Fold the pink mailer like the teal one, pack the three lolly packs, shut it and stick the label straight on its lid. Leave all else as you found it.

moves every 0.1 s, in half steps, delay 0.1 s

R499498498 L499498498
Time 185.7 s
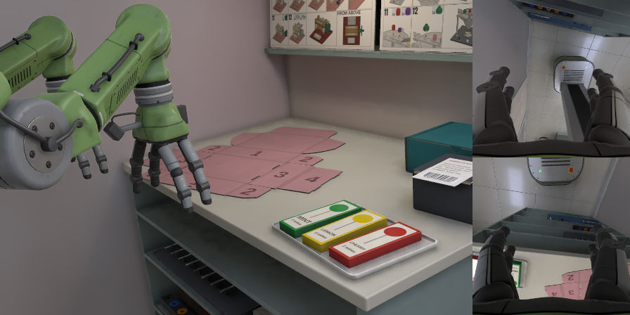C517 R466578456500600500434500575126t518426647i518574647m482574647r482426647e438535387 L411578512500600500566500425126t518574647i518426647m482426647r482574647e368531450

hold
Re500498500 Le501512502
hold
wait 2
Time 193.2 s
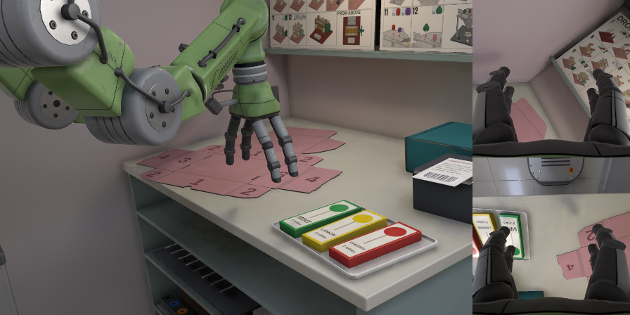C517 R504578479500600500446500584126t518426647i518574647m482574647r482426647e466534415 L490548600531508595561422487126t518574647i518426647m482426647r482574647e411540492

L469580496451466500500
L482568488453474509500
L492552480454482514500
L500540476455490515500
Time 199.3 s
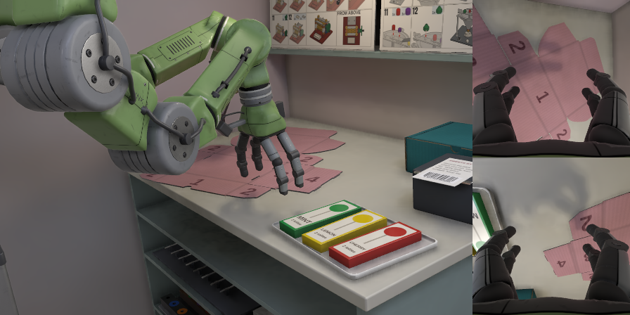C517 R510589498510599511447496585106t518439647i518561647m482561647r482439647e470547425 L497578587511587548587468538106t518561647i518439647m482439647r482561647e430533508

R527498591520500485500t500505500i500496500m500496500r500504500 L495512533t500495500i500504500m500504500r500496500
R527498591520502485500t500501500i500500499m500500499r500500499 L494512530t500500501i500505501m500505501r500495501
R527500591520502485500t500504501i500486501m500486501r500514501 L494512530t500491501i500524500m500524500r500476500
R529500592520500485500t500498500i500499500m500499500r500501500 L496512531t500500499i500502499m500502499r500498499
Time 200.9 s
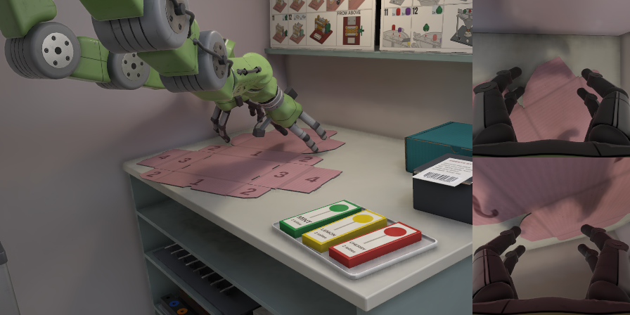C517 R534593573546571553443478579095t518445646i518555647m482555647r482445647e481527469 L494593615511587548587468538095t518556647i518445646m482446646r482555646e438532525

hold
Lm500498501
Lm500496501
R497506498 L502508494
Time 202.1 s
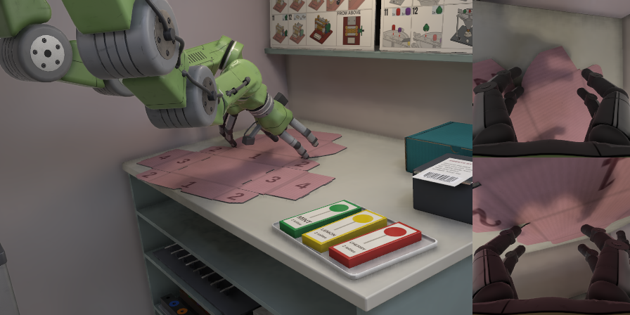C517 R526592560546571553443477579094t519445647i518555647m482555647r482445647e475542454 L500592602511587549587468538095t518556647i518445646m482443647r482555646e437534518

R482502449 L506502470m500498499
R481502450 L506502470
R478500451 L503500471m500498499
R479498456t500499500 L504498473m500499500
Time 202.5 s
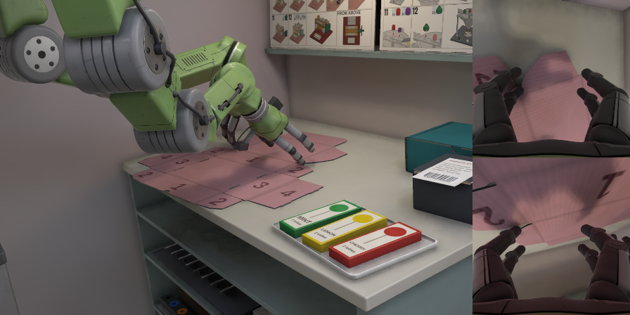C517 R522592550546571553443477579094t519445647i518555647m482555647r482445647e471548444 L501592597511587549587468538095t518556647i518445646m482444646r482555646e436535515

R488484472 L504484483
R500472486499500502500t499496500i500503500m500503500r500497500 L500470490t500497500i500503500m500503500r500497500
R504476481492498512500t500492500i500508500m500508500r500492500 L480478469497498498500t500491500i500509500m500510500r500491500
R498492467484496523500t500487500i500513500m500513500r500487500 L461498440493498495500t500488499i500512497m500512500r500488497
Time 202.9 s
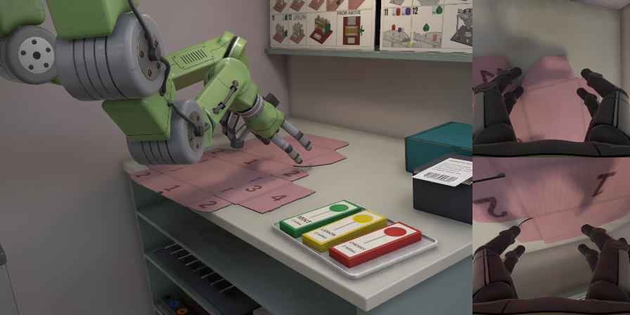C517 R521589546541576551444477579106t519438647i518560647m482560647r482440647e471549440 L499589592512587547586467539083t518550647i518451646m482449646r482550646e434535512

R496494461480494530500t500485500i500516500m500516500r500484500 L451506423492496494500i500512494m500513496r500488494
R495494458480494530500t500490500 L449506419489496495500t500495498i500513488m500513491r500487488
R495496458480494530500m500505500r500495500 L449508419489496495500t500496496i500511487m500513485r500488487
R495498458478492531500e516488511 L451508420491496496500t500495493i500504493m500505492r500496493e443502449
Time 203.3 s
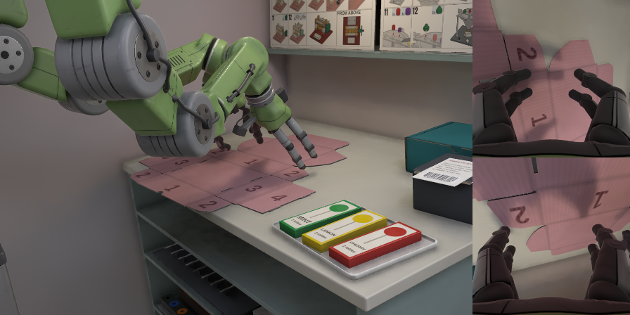C517 R519589538523588541445477580126t519426647i518574647m482574647r482426647e475546442 L489590577514590542584466543060t518542644i518466635m482465637r482534635e421539500

R496498461477492530500 L451506416494498498500t500493490i500503495m500503493r500497495
R492502463478494529500 L452506411496498499500t500495493i500501498m500502497r500499498
R469504474478496519500 L452504407t500497496
R444510486474498509500 L448502406t500498497
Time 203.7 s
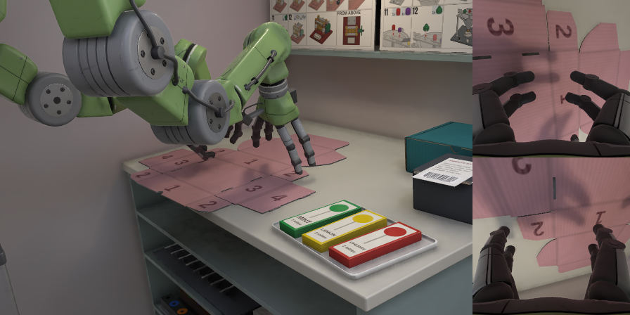C517 R514590530503597524445481582126t519426647i518574647m482574647r482426647e480543445 L478592555515591540583467545050t518535634i518469631m482469631r482531631e407539488

R432512492473498504500 L437500415501500498500t500497496
R431516494472498502500e481474531 L427500423502502497500t500497499i500502499m500502499r500498499e407506448
R434518494473498504500e483472532 L419500430503502495500t500497501i500507498m500507498r500493498e401512446
R443522495476498503500 L417500433503502495500t500499499i500500501m500500501r500501500
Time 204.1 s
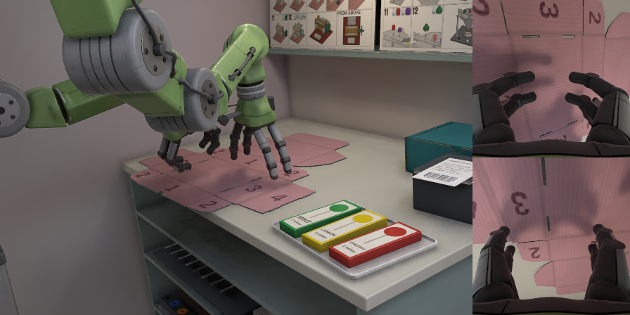C517 R499594528500600504444496583126t519426647i518574647m482574647r482426647e476538451 L462591540519589542582463543043t518531633i518472629m482472630r482527629e386539476

R465528495484498501500 L416502435505502496500i500498501m500498501r500502501
R486532495 L421506438505502496500
R496534495 L446524455506502495500
R499530497 L473544476506502492500r500501500
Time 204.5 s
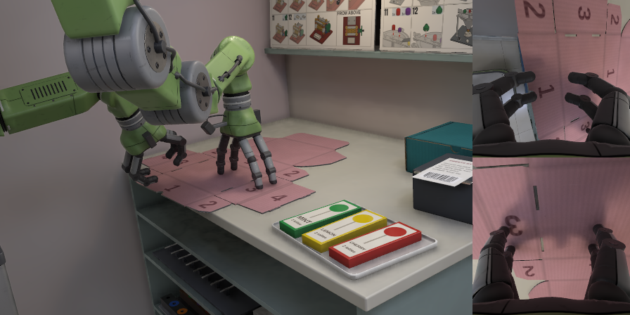C517 R496599528500600500444500583126t519425646i518574647m482574647r482425646e474538454 L448594529522587545581458541046t518531631i518469631m482469631r482530631e365535469

R501530496 L490556490505502493500
Rt500502501 L501554498505502493500
Rt500503501r500502501 L505534503
Rr500503501
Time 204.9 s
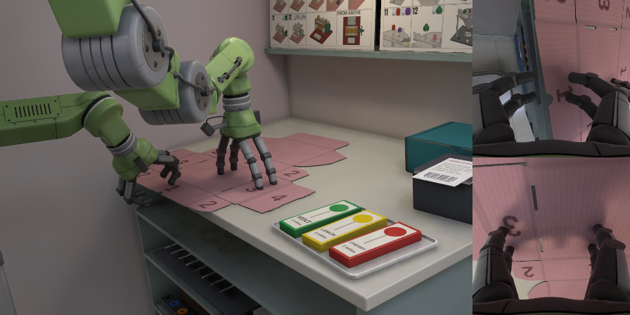C517 R496599528500600501444499583126t519424646i518574647m482573647r482424646e474538454 L447604528527584547580453538046t518531631i518469631m482469631r482531631e362536469

Rt499504501
Rt499505501m500501499r500504501
Rt499505502r500504502
Rt499506502m500501500
Rr500505502 L505502503
Rt499506503r500505502 L507502507
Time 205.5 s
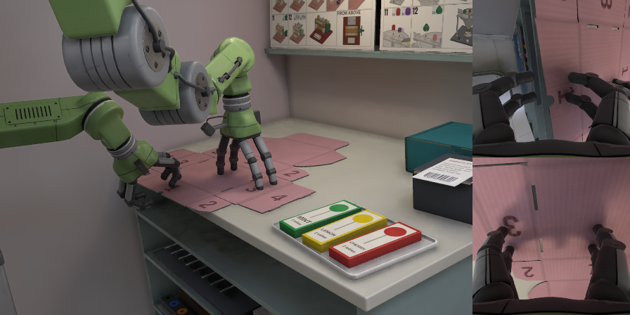C517 R496599528500600501444500583126t518424645i518574646m482574647r482425646e474538454 L447604528527584547580453538046t518531631i518469631m482469631r482531630e362536469

Rt499506503m500501500r500505502 L507502507
Rt499507503i500499500r500505502 Le497530493
Rr500505502 Le496528495
Le493528495
Rt499507503r500506503
Rt499508503
Lr500500501
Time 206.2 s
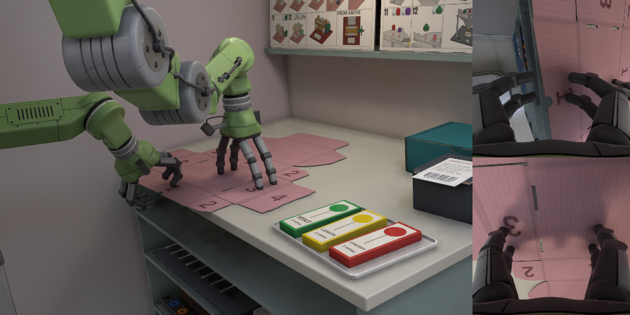C517 R496599528501600500444500583126t518425646i518574646m482574647r482425647e474538454 L448604528527584547580453538046t518531631i518469631m482469631r482531630e363536468

Ri500499501r500506502 L512502508
Re499506494 L523504516e519524508
Rt500508503r500506502 L531504519499496502500e529532515
Rt500509503i500498501r500506502 L531504519
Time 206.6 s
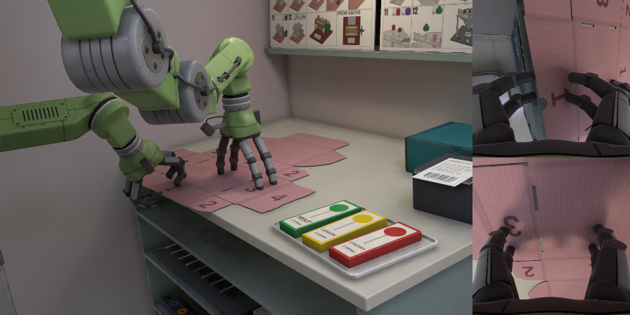C517 R496599528501600500444500583126t518425646i518575646m482575647r482426647e474537455 L451604530526584547579453539047t518531631i518468631m482469631r482530630e366540470

L526490518499498504500
L517470514498498506500
Rr500506502 L515456513493496510500
Ri500497501 L518454517490494515500i500504499
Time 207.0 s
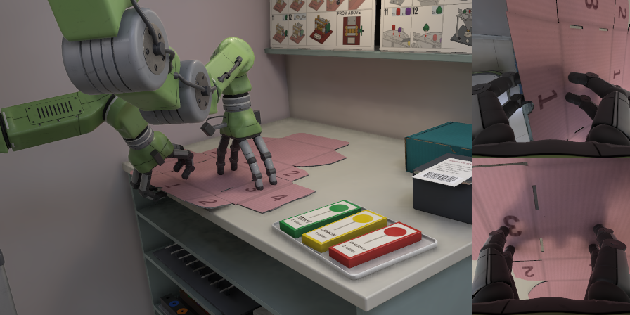C517 R496599528501600500444500583126t519425646i518575646m482575646r482426646e474537454 L454599533522586546580457542051t518531631i518464632m482469631r482531631e372542472

Rm500499500 L526456523488494518500i500506498
Rt499509503r500506502 L533460525486494520500i500508497r500500499
L540468530483494518500i500509497
Rt499510503 L543476532478494511500i500510497
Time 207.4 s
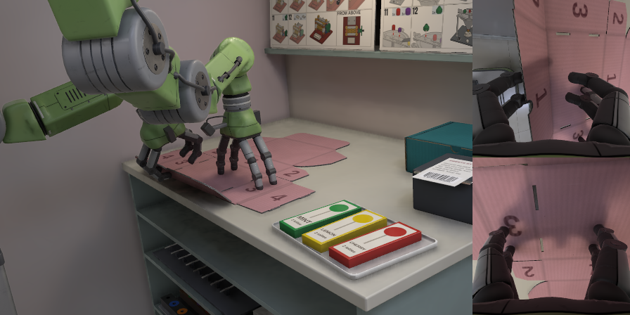C517 R496599528501600500444500583126t518425646i518575646m482575646r482426646e474537455 L461591538508593535582474551050t518531631i518465632m482468631r482531630e388545478

Ri500496502 L544484535471496504500i500510497
L546492536465498498500i500509497
L547498537466498493500i500508497m500502499
Rm500498501 L548504536471500490500i500507497m500503499
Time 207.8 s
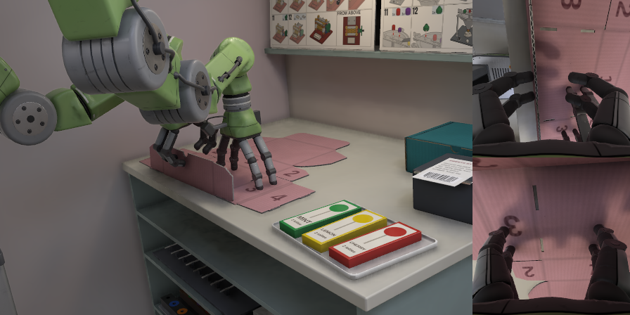C517 R496599528501600500444500583126t518425646i518575646m482575646r482426646e474537455 L470590544510599512581485557047t518531631i518469630m482467631r482531630e405545487

Ri500495502 L545512533475500490500
Rt499510503 L541526533477500491500m500502499
L534536528483500493500
Rt499510503 L529544522491502496500i500507500m500501500
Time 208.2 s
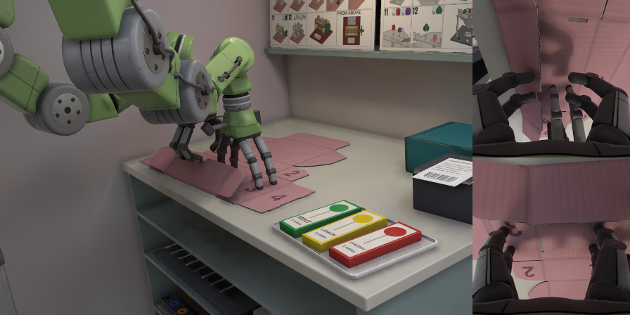C517 R496599528501600500445500583126t518426646i518575646m482575646r482426646e475537455 L476594548515599497580490559049t518531631i518466626m482465629r482531630e414545496

Ri500494502 L513514513i500509503
Rt500510503 L494466505m500506502
Ri500494503m500497502 L485444514502510497500i500512504m500506501
Ri500493503 L485444526504520498500m500502500
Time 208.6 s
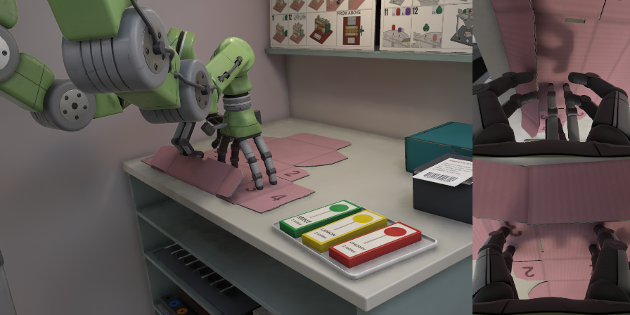C517 R496599528500600500445500584126t519426646i518575646m482575646r482426646e474537455 L475587550515599497582490557043t518531631i518473630m482470631r482531630e415542497

Rr500506503 L487464537506528499500i500502501m500499500
L493484546508534498500i500495500
Rt499510504m500497501 L498498552508538498500i500493500m500499500
Rm500497501 L499502555509538501500
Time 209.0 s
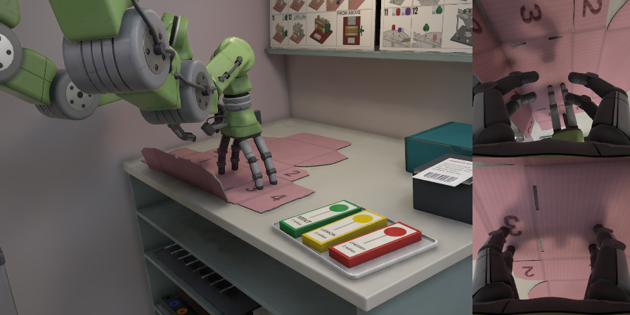C517 R496599528501600500445500583126t519426646i518574647m482574647r482426647e474537455 L473582560515599498594486531044t518531631i518471631m482469631r482531630e418539502

Ri500493503m500497501 L499502555509538501500
Rt499511504 L498502557510538500500
L496504555510538500500
L498506552510538500500
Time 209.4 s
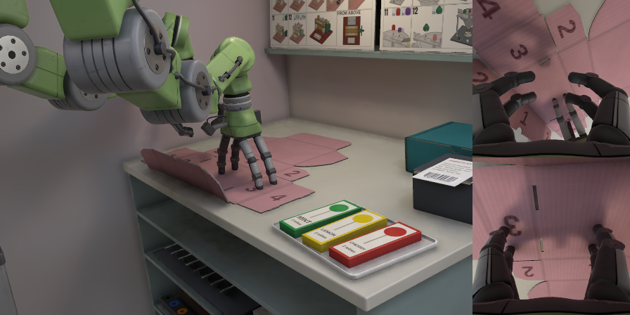C517 R496599528500600500445500583126t519426647i518574647m482574647r482426647e474537455 L472583572515599500599485502046t518531631i518469631m482469631r482531630e421537509

Rt499511503 L500508549508538498500
Ri500493502 L502514543507538500500
L504516537504538501500
Rm500497500r500507502 L507516529501538498500
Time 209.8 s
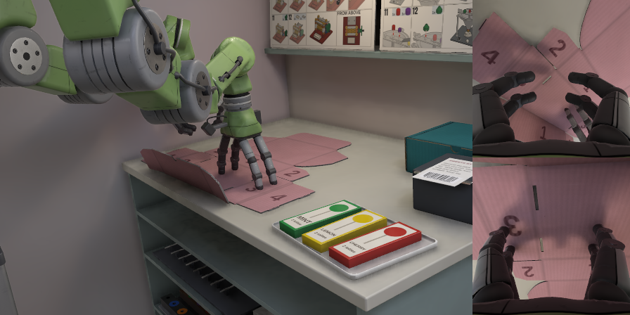C517 R496599528501600500445500583126t519426646i518574646m482574647r482426647e474537455 L472585581515599500595485472046t518531631i518469631m482469631r482531630e423535516

L509518523498538499500
L507520522498538499500
Rm500497501 L508522520498538499500
Rt499512504 L510524521498538499500
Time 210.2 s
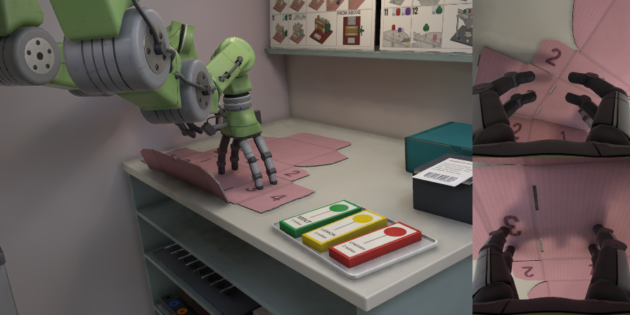C517 R496599528500600500445500583126t519425646i518574646m482574646r482426646e475537455 L474589585515599494585484449046t518531631i518469631m482469631r482531630e426533522

L510524521500538500500
Rm500497502 L508522520500538500500
L508522520498538499500
L507524522498538499500
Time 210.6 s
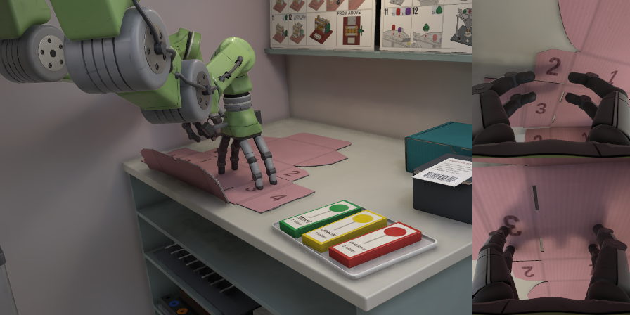C517 R496599528500600500445500583126t519426646i518574646m482574646r482426646e475537455 L476595590512599488564483425046t518531631i518469631m482469631r482531630e430530529

L505518518500526500500
Ri500492503 L502506508500510500500
L502500501
Rt499513504
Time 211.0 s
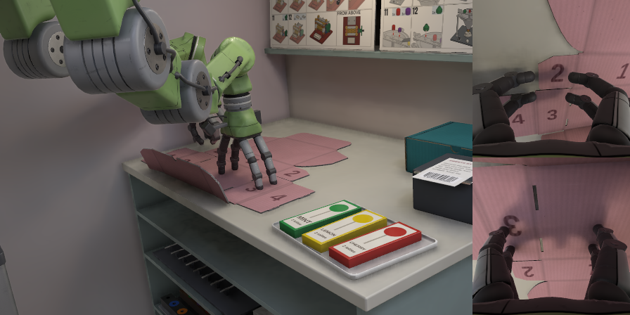C517 R496599528500600500445500583126t519426646i518574646m482574646r482426646e474537455 L476596591511598487557483420046t518531631i518469631m482469631r482531630e432529533

hold
Rr500508503
hold
L498502499
Rm500497502
Ri500492504
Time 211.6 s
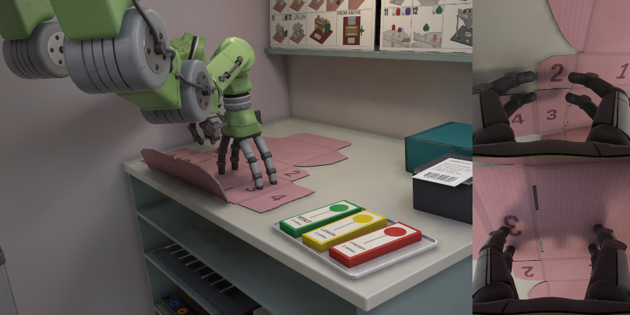C517 R496599528500600500445500583126t519426646i518574646m482574646r482426646e474537455 L476597591511598487557483420046t518531631i518469631m482469631r482531630e431529532

Rt498513504
hold
L502504501
Rm500497501 L506512502500502500500
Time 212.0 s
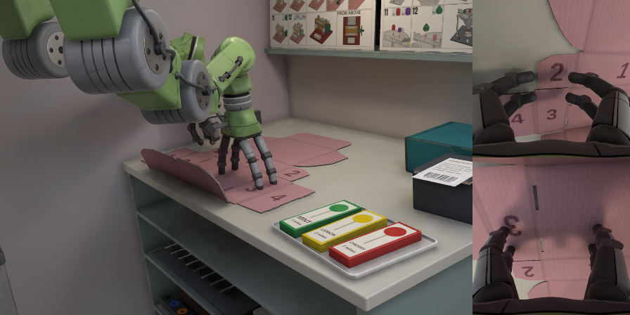C517 R496599528500600500445500584126t518426646i518574647m482574647r482426647e474537455 L476597591511599487557483420046t518531631i518469631m482469631r482531630e431529532

Ri500492502 L508522503
Rt499512504 L508526503
L509522501500502500500
Rm500497501 L511512495
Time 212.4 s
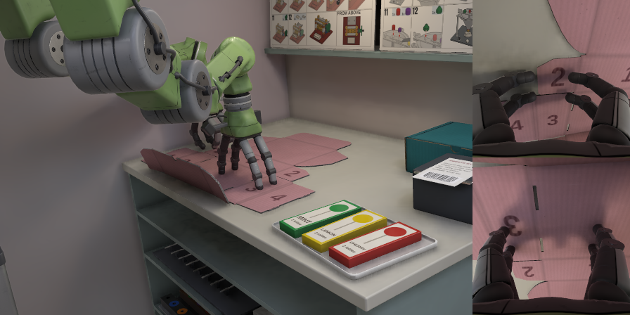C517 R496599528500600500445500584126t518426646i518574647m482574647r482426646e474537455 L477601591511598487556483419046t518531631i518469631m482469631r482531630e433530534

L510504490
L510502490
L508500488
L507496490
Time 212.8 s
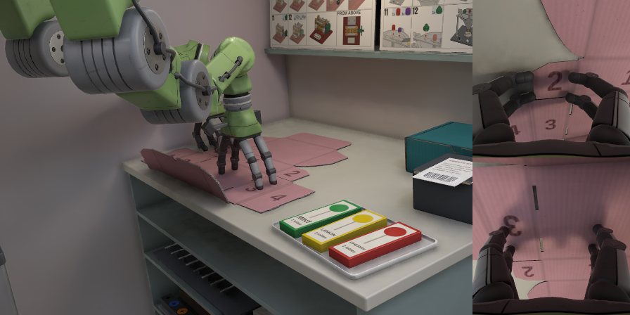C517 R496599528500600500445500584126t518425646i518574647m482574647r482426646e474537454 L479601590511599487556483419049t518531631i518466631m482466631r482531630e433530532

L506492492m500504500
Rm500497500 L506488492i500505498
L507482490i500506498m500507499
L509476487i500507498
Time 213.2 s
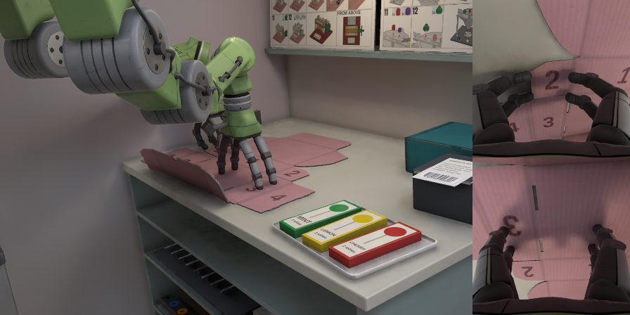C517 R496599528500600500445500583126t518425646i518574647m482574646r482425646e475537454 L479599589511599487556483419051t518531631i518464632m482464632r482531630e433530532

Rm500498501 L511474484i500509498m500509498
L515472479i500509498m500510498
L518470474i500510497m500511497
Rr500509504 L523474467i500510497
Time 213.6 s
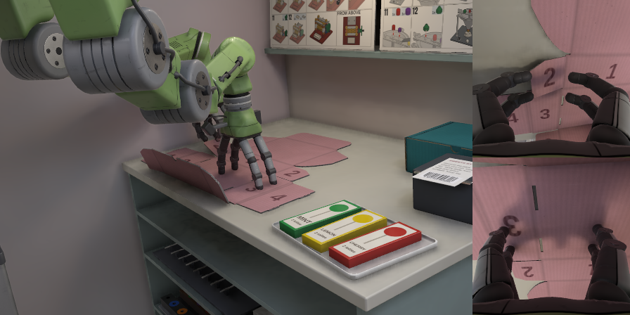C517 R496599528500600500445500583126t518425646i518574647m482574646r482425646e475537455 L481591587511599488556484419049t518531631i518466631m482465630r482531630e433528529

L519480472i500510497m500511498
L501488498
Rt499513504r500509503 L484502528i500504500m500505501
Rm500498502 L473524542i500497502m500500502
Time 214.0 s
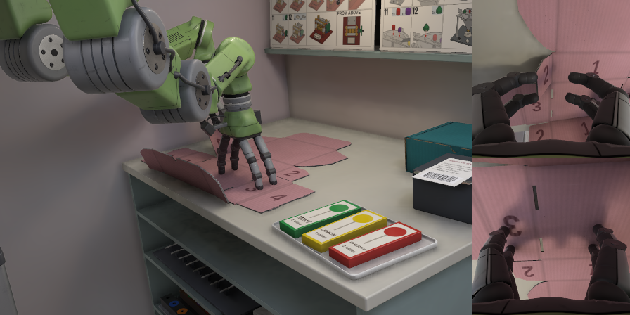C517 R496599528501600500445500583126t518426647i518574646m482574646r482426647e474537455 L481587586511599487556483419040t518531631i518475628m482476629r482531630e433526530

Rt499512504 L474548538i500494502m500495502
L486560520m500494501
L498556506
Rm500497501 L503534499i500498501
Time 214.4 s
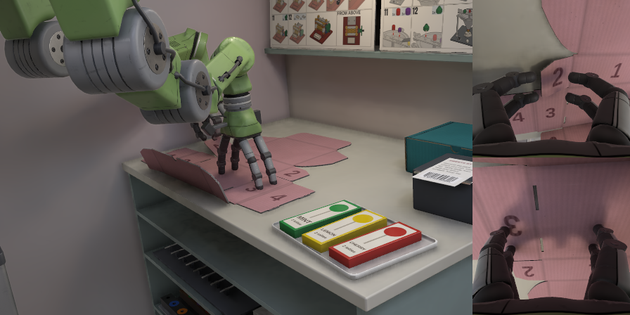C517 R496599528501600500445500583126t518426647i518574646m482574647r482426647e474537454 L477598591511598486556482419045t518531631i518470630m482470630r482531630e433529534

Rr500508502
Rt499511504 Lm500499500
hold
Rt499511503 L505502493
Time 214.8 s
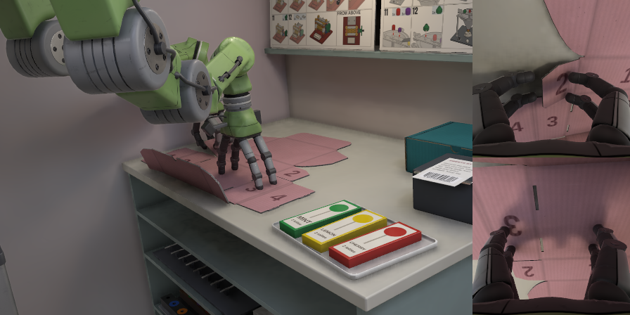C517 R496599528501600500445500583126t518426647i518574646m482574647r482427647e474537455 L478600591511598487556483419047t518531631i518469631m482469630r482531630e433530534

Ri500492504m500497501 L520504475
Rt499511503e498508492 L530498460e504528473
L528474463498500496500
Ri500492503 L523458467496500495500
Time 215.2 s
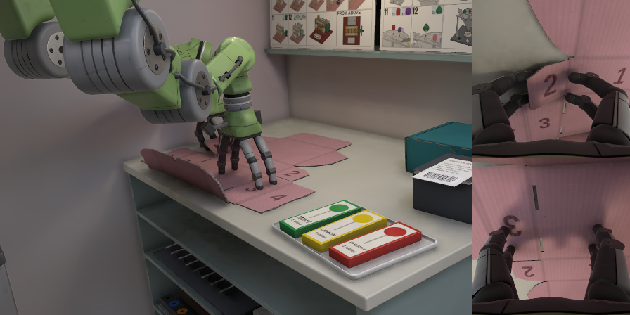C517 R496599528500600500445500583126t518426647i518574647m482574647r482426646e475537455 L482598585512598486556482419047t518531631i518469631m482469630r482531630e433533529

L525454467495500494500
Ri500492502 L530464460495498494500
Rt499510504 L534478453496498492500i500501499
R497530493500498500500 L537492450496500492500m500501500
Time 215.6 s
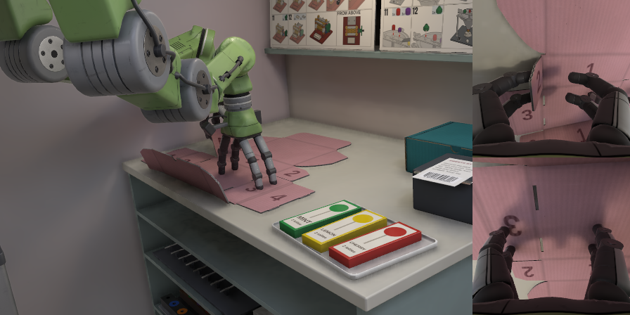C517 R496599528500600500445500583126t518426646i518574647m482574647r482426646e475537455 L488590577517597484556477420047t518531631i518468631m482468631r482531630e433533524

L536510452495500494500
Rr500508503 L531526455496500495500m500502500
R498530492 L526542462
Rr500508504 L514542476m500502500
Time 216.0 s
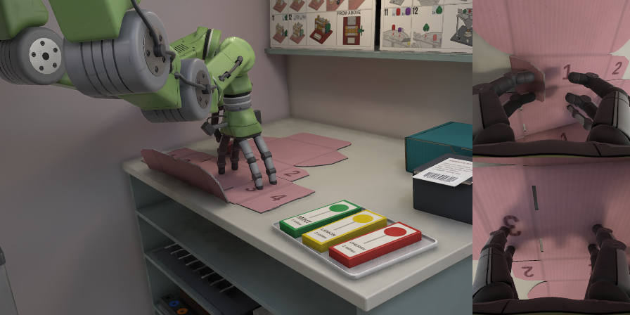C517 R496599528500600500445500584126t518425647i518574647m482574647r482426646e474537455 L495595566521596482554473420046t518531631i518469630m482468631r482531630e433537519

Rt499510503 L488516504507498497500
L466492525514496497500
L456482533516498499500
Rr500508503 L456484535517498500500
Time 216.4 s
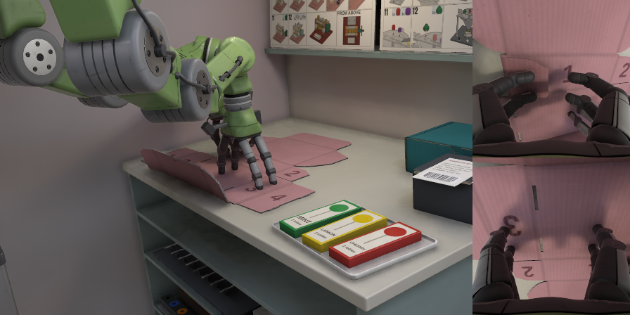C517 R496599528500600500445500583126t518426647i518574647m482574647r482426647e474537455 L491595568522597488555478420046t518531631i518469630m482470631r482531630e428539516

L461490539522498500500
L463496543526498501500
L464498546528498502500m500499500
Rr500508502 L469500542525498503500
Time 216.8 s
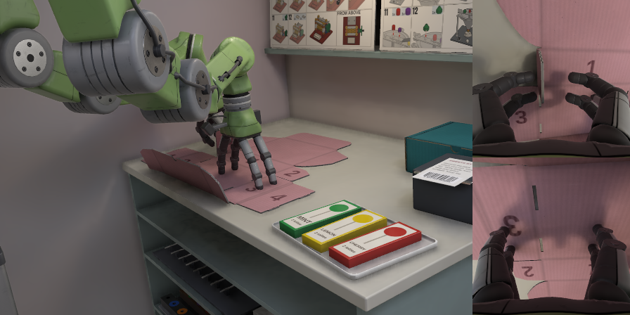C517 R496599528501600500445500583126t518426647i518574647m482574647r482426647e474537455 L482593578522597505556492418046t518531631i518469630m482470631r482531630e423542512

L483502525515500503500
Rt499509503 L497502508
Ri500493503
Lt500497500i500504500m500504500r500496500
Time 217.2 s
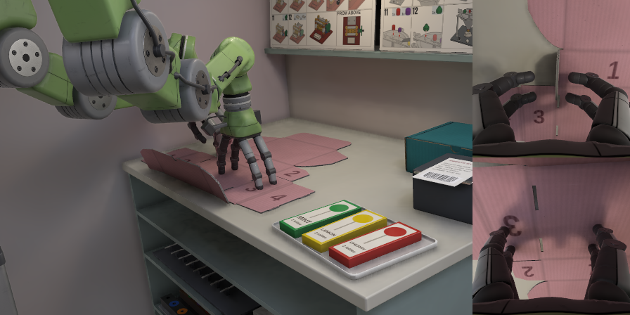C517 R496599528500600500445500583126t518425647i518574647m482574647r482426646e474537455 L479593582521597514556500417046t518531631i518469630m482469631r482531630e422542511

Lt500496500i500505500m500505500r500495500
Lt500495500i500505500m500505500
Rm500498500 Lt500495500i500505500m500505500r500495500
Li500505500m500505500r500495500
